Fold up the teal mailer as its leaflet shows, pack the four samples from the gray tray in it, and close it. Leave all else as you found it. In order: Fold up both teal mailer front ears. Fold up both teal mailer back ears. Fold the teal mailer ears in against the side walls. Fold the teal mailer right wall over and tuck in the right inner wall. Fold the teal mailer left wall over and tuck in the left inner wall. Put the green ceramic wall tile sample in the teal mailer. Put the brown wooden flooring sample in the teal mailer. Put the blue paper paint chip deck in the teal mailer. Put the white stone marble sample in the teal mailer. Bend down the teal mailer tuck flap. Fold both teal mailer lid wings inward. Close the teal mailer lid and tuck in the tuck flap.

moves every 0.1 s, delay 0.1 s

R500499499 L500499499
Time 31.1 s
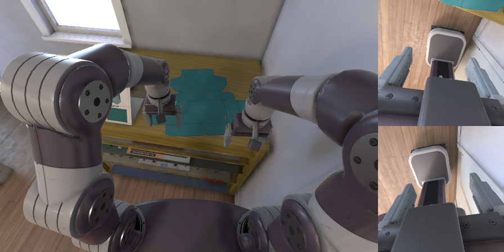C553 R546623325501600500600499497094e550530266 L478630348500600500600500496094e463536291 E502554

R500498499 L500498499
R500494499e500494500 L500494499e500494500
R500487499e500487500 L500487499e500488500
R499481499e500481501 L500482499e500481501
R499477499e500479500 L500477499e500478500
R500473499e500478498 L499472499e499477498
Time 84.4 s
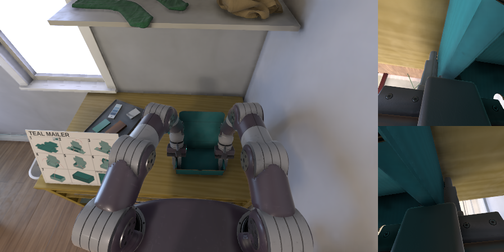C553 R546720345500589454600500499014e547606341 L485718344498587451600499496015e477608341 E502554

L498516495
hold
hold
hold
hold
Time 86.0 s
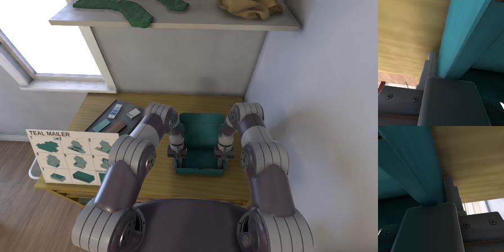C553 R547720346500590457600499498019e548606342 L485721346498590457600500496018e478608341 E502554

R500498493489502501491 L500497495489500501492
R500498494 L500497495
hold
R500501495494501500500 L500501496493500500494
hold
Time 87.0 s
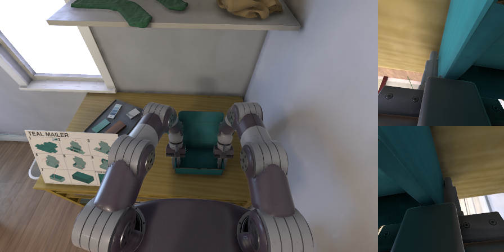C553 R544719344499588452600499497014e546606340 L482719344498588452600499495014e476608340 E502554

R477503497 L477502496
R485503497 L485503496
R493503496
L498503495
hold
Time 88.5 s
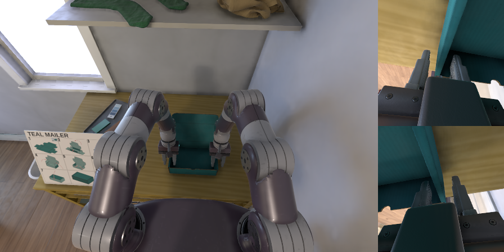C553 R538706344499596471600499496038e541590335 L476707345499596471600500496038e472591336 E502554

R500468502518500499500 L500468502518500499500
R500483502510500499500 L500483502509500500500
L500495502503500500500
hold
L500500500
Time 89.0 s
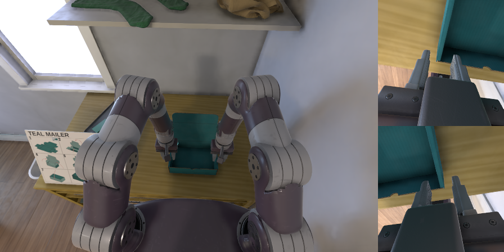C553 R538695346500600493600499496038e541571328 L476695347500600493600500496038e471572328 E502554

hold
hold
R500500498
L499500498
R501500499
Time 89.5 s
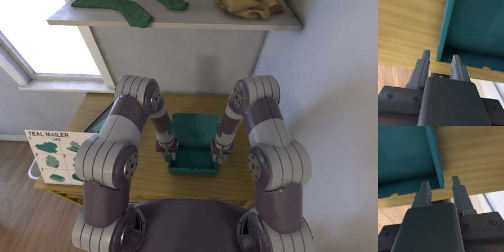C553 R538695346500600493600499496038e541571328 L476695347500600493600500496038e471572328 E502554

hold
hold
L500499499
B500501498
B498502494
B495505487
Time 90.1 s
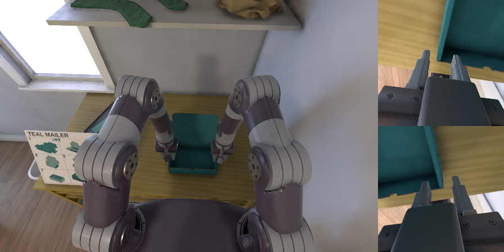C553 R538695345500600493600499496038e541571327 L476695346500600493600500496038e471572327 E502554

B493507480
B490510473
B488513466
B486516460
B484518454
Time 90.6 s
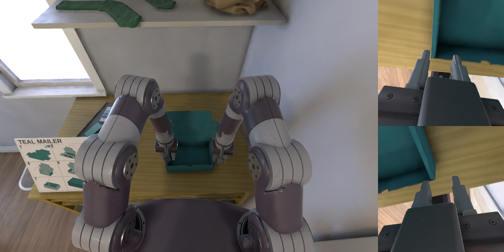C553 R538695345500600493600500496038e540571328 L476695346500600493600500496038e470572327 E502554

B482520448
B480522442
B479524436
B477526432
B476529428
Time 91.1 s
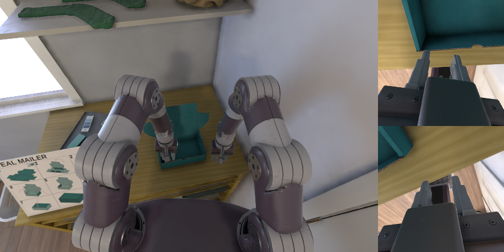C553 R538695345500600493600500496038e540571330 L476695346500600493600500496038e470572328 E502554

B474530424
B474531421
B473532418
B472533416
B471534414
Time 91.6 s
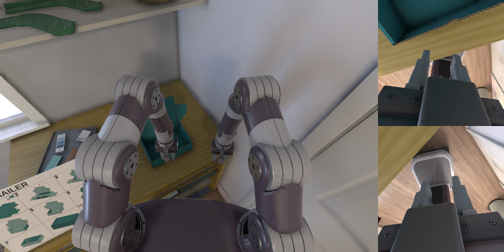C553 R538695346500600493600500496038e540571330 L476695346500600493600500496038e470572328 E502554

B471535412
B471535413
B471534413
B471534413
B472534414
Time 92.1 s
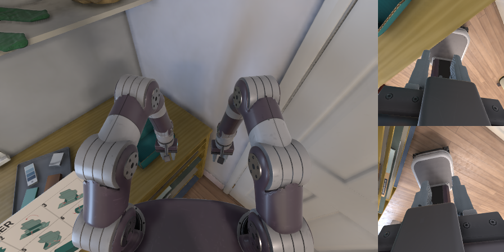C553 R539695346500600493600500496038e540571331 L476695347500600493600500496038e470572328 E502554

B472534415
B473532418
B474531421
B475529425
B476528428
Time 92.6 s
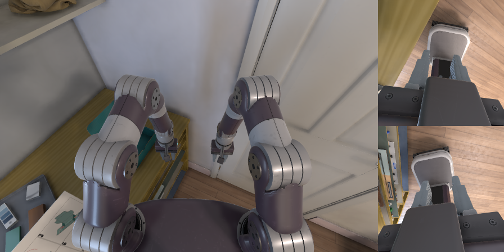C553 R538695346500600493600500496038e541571328 L476695347500600493600500496038e471572328 E502554

B477526433
B479525437
B480522443
B482520449
B484517455
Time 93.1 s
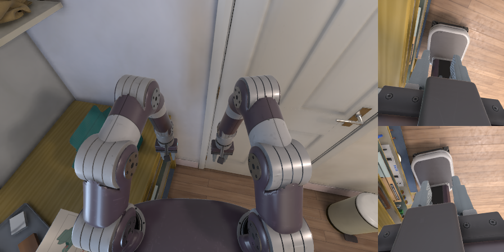C553 R539695346500600493600499496038e541571329 L476695347500600493600500496038e471572328 E502554

B487515461
B489512467
B491510474
B493507481
B496504488
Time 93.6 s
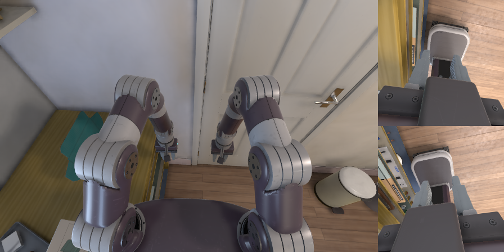C553 R539695346500600493600499496038e541571328 L476696347500600493600500496038e471572328 E502554

hold
hold
hold
hold
R499499498
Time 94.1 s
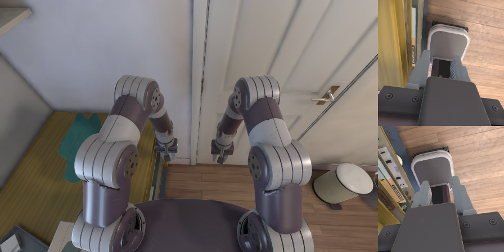C553 R538695345500600493600499496038e541571327 L476696346500600493600500496038e471572327 E502554

hold
hold
hold
E502500
E516501
E543502
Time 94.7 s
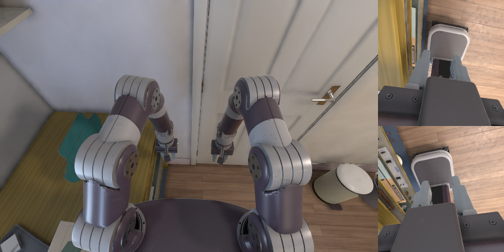C553 R539695345500600493600499496038e541571327 L476696346500600493600500496038e472572327 E503554

E577503
E610504
E635504
E648505
E649505
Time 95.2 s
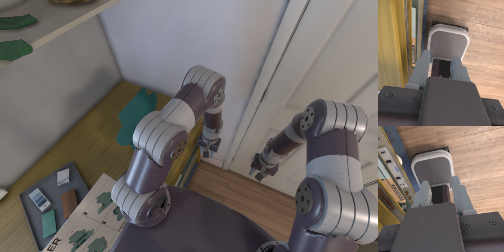C554 R586695317497600494587499450038e580571299 L531695346497600494587500450038e518572331 E530555

E637505
E613504
E579503
hold
hold
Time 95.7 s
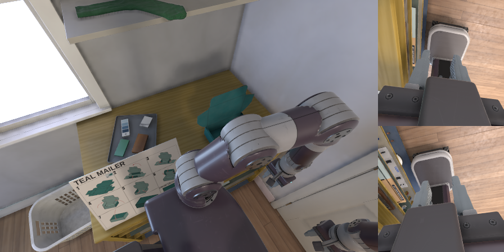C555 R619695252494600497541499409038e604571242 L592695308494600497541500409038e573571304 E566556

hold
hold
hold
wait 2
L490499507500495500500
L480499516501488499500
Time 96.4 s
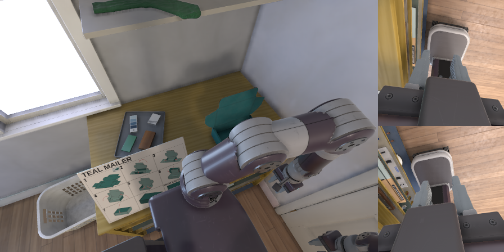C555 R620695248494600497538499407038e604571238 L595695305494600497538500407038e575571301 E568556

L469500527501482499500
L463500534501478499504
L458500537502475499500
L457499538502473499506
L456499538502473499500
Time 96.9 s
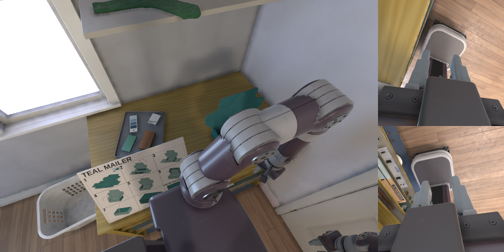C555 R620695248494600497538499407038e604571238 L579695319496600497566500424038e568569314 E568556

L456500537502474499508
L455500536502474499500
Re501500500 L454500535502474499503e464500532
Re502500500 L452501531501474499500e460502528
Re502500501 L450502527501475499504e458502525
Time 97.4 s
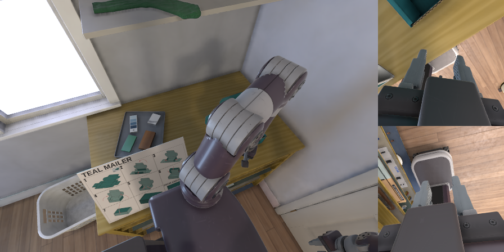C555 R620694247494600497538499407038e604571238 L557694338499600499593500463049e551567331 E568556

Re502500501 L448502523501476500500e458502523
Re502500501 L446502520501477500505e457502522
L445502518501477500500e457502522
L445503517501479500505
L446503519500482500500e457504524
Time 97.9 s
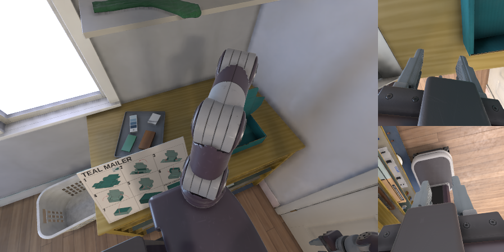C555 R620694248494600497538499407038e605570238 L528695351500600500600500510063e523568342 E568556

Re498501499 L450503523500487500504e459503530
L454502529500492500500
Re497501499 L456503533e464506523
L458501536501500500500
L459502536501503501500
